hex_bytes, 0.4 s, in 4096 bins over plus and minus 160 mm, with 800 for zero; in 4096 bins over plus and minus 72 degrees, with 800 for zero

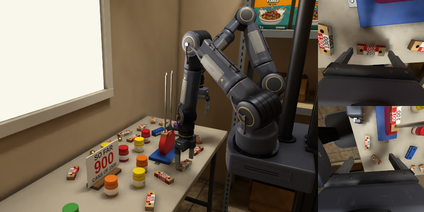R 186 404 1220, 0 100 0, -85 0 52, 107. L 126 594 1056, 0 100 0, 60 0 80, 107. Base. Camera 626, 0 30 95, 100 -1 0

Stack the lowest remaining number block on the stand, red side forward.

80080080080080080006C7FA7FC890800800800070800800800
